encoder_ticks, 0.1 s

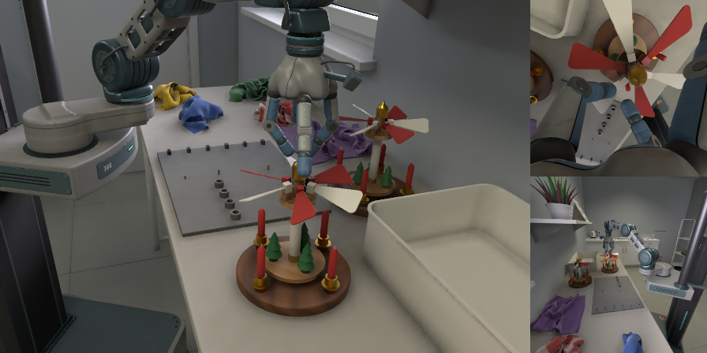R joints -44 71 43 48 16 88 127, 609 -126 250, 1 -2 -100, -98 -18 -1, 16, tips 0 -17 157, 123 0 139, 0 17 157, -122 0 140. Torso joints 581. Base. Camera 683 -854 563, -16 88 -45, 98 19 3
1542,2856,2533,2600,2229,3046,3495,16,0,-17,157,123,0,139,0,17,157,-122,0,140,581,0,0,2048

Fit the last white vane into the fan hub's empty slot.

1663,2682,2431,2755,2315,2998,3442,66,0,-46,157,124,0,138,0,46,157,-123,0,138,581,0,0,2048
